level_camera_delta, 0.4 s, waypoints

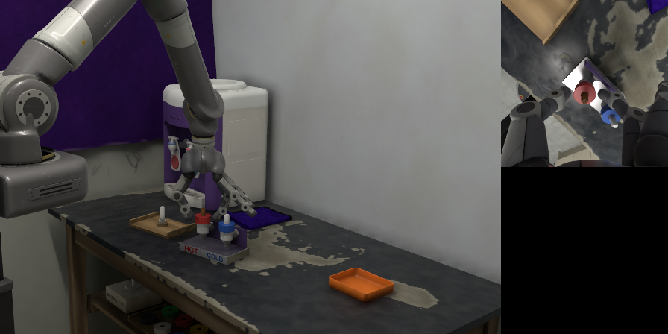R -111 535 1666, 0 100 0, 100 0 6, 49, tips 0 -37 176, 30 124 157, 0 35 178, -30 125 157. Base. Camera 635, 1 24 97, 100 -2 0

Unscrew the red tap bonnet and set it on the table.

R500500500500495500475t500508500i500500500m500489499r500499501 B501500500
